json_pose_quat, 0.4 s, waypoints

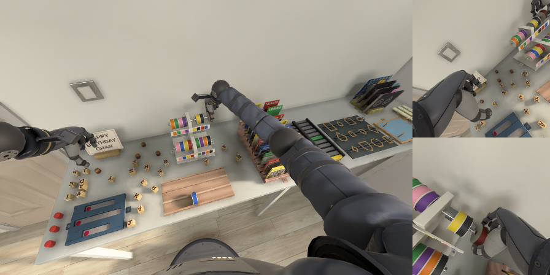R 719 -107 965, -10 -2 -99, 98 15 -11, 30, tips 15 15 124, 15 77 125, 6 45 62, -10 43 56, -22 42 51. L 440 320 1106, 0 0 -100, -100 0 0, 38, tips 15 -10 124, 15 -83 125, 6 -43 74, -10 -41 66, -22 -40 59. Base. Camera 127 -10 1506, 63 -8 -77, -13 -99 0
{"right": {"position": [0.719, -0.107, 0.965], "rotation": [0.034, -0.650, -0.758, 0.040], "gripper": 0.030, "thumb": [0.015, 0.015, 0.124], "index": [0.015, 0.077, 0.125], "middle": [0.006, 0.045, 0.062], "ring": [-0.010, 0.043, 0.056], "little": [-0.022, 0.042, 0.051]}, "left": {"position": [0.440, 0.320, 1.106], "rotation": [0.001, 0.707, -0.707, 0.000], "gripper": 0.038, "thumb": [0.015, -0.010, 0.124], "index": [0.015, -0.083, 0.125], "middle": [0.006, -0.043, 0.074], "ring": [-0.010, -0.041, 0.066], "little": [-0.022, -0.040, 0.059]}, "base": [0.000, 0.000, 0.000]}

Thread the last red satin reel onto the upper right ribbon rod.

{"right": {"position": [0.715, -0.080, 0.964], "rotation": [0.033, -0.651, -0.757, 0.040], "gripper": 0.015, "thumb": [0.016, 0.032, 0.122], "index": [0.017, 0.061, 0.123], "middle": [0.006, 0.044, 0.063], "little": [-0.021, 0.041, 0.051]}, "left": {"thumb": [0.015, -0.011, 0.124], "middle": [0.006, -0.043, 0.075], "ring": [-0.010, -0.040, 0.065], "little": [-0.021, -0.040, 0.059]}}
